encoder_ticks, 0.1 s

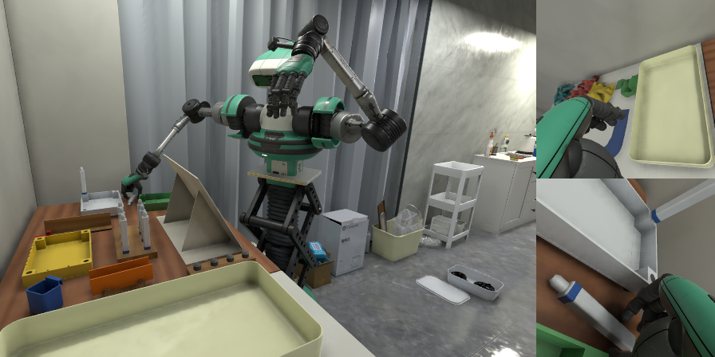R joints 69 103 -105 101 -148 47 -100, 276 -659 17, -24 -21 -95, 66 -75 0, 21, tips 15 22 124, 15 72 126, 6 44 74, -10 40 66, -22 39 59. L joints 90 49 -40 103 66 -109 39, 500 239 461, 1 0 -100, -100 0 -1, 96, tips 15 12 123, 21 -106 124, 4 -106 125, -13 -107 122, -28 -104 102. Torso joints 276. Base. Camera 1134 553 479, -85 -47 -25, -49 87 4
2829,3221,850,3200,365,2588,906,21,15,22,124,15,72,126,6,44,74,-10,40,66,-22,39,59,3072,2604,1591,3224,2804,805,2487,96,15,12,123,21,-106,124,4,-106,125,-13,-107,122,-28,-104,102,276,0,0,2048

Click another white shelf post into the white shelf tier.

2831,3258,888,3233,395,2608,860,21,15,21,124,15,72,126,6,44,74,-10,40,65,-21,39,59,3072,2605,1592,3225,2804,805,2487,96,15,12,123,21,-106,124,4,-106,125,-13,-107,122,-28,-104,102,276,0,0,2048
